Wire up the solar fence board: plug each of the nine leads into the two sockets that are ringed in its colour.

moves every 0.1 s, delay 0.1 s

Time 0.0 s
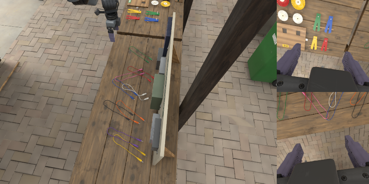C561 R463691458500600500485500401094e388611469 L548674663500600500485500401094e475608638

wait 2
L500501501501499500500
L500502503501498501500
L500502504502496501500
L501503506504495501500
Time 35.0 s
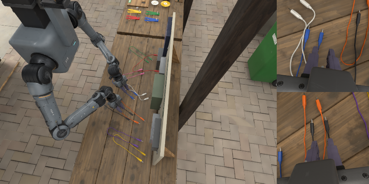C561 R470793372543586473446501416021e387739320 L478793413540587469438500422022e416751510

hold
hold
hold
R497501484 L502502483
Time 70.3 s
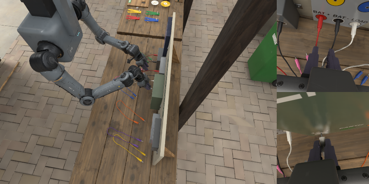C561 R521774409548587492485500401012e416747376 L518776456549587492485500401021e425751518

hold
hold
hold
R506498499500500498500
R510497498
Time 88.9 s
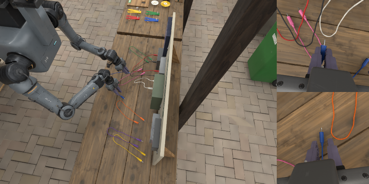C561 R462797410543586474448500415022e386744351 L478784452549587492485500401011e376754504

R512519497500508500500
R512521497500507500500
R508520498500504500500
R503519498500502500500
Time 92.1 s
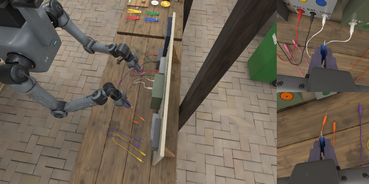C561 R486764364549587491480501402011e378750361 L502752436549587493486501401011e408744486

R509482479499494500500
R505490488
hold
R500500500500500500500
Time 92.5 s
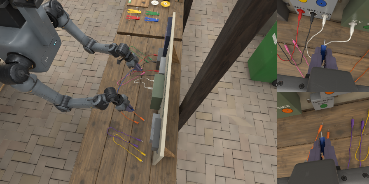C561 R489759359550587493486500401011e382748365 L502752436549587493486501401011e408744486

hold
hold
hold
hold
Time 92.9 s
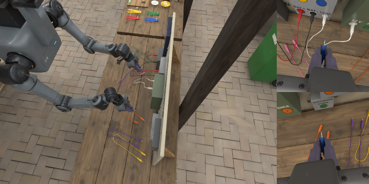C561 R489759359550587493486500401011e382748365 L502752436549587493486501401011e408744486

B500501500
B501505500
B503514500
B504524500
B505533500
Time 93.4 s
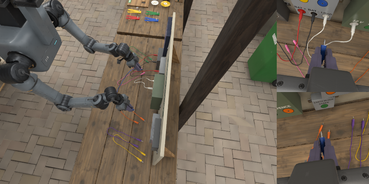C561 R490759362550587493486500401011e383749371 L503752439549587493486500401011e410744491

B506541500
B508549500
B509555500
B510560501
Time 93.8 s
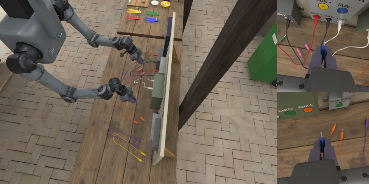C561 R497759384550587493486500401011e390749391 L510752462549587493486501401011e416744512

B510563501
B510565500
B510566500
B510565500
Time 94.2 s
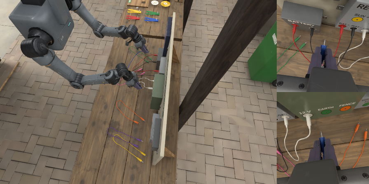C561 R505759413550587493486500401011e398748419 L519752490549587493486500401011e424744540

B510563500
B510559500
B509554500
B508547500
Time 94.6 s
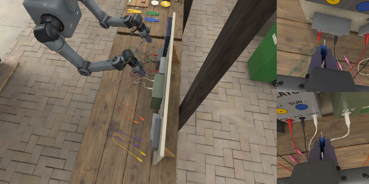C561 R513759436550587493486500401011e407748445 L526752514549587493486501401011e432744565

B506540501
B505532501
B504523500
B502513500
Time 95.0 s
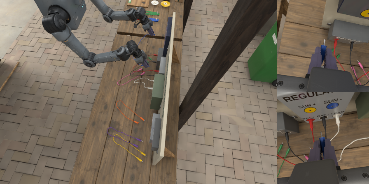C561 R518759454550587493486500401011e411748459 L532752531549587494486501401011e437744580

hold
hold
hold
hold
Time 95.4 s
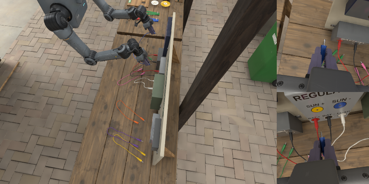C561 R518759454550587493486500401011e411748460 L531752531549587493486500401011e437744581

hold
hold
hold
R500500497 L500499498
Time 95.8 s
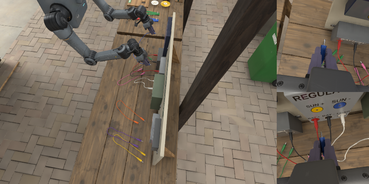C561 R518759454550587493486500401011e411748460 L532752532549587493486500401011e437744581

R497502483 L498494488
R493504466 L497488476
R491505454500501500500 L496484467500501500500
R491506451 L495482463
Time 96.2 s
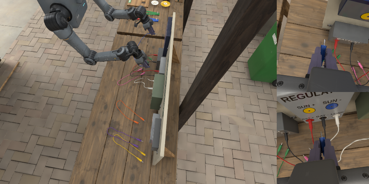C561 R516761441550587493486501401011e411749462 L530748523549587493485501401011e441741578

R492505457 L495481461
R494504467499501500500 L495482462
R497502482 L496485470500501500500
R498500494 L496489478
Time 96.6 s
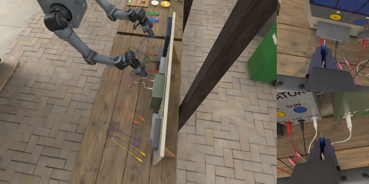C561 R514762427550587492485500401011e411748461 L529741508549587493485501401011e447735570

L498495489
hold
L500500500
hold
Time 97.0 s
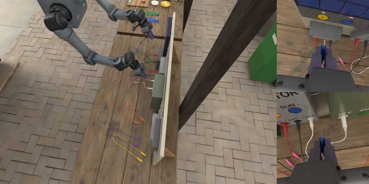C561 R513762426550586492485500401011e411748461 L528739504549587493485501401011e448734568

hold
hold
hold
R509503510
R519506520
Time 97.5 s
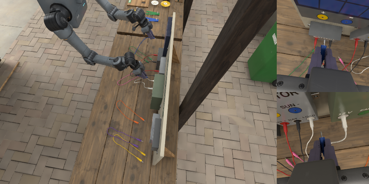C561 R516763430549587492485500401011e411748460 L528739504549587493485501401011e448734568

R523507524
R524507524
R523505518
R520502509
